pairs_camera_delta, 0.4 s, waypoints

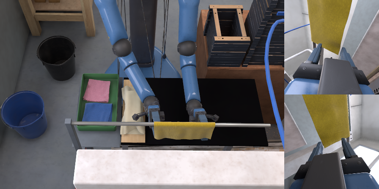R 64 146 1449, 9 45 -89, -4 -89 -46, 64. L 273 160 1454, 7 44 -90, 3 90 44, 64. Base. Camera 1542, 1 -53 -85

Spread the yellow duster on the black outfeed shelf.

R: position x=+1 y=+8 z=-11 rotation rx=+0.1 ry=+0.0 rz=+0.0 | L: position x=+1 y=+3 z=-11 | base forward=+0 left=+0 turn_left=+0.0
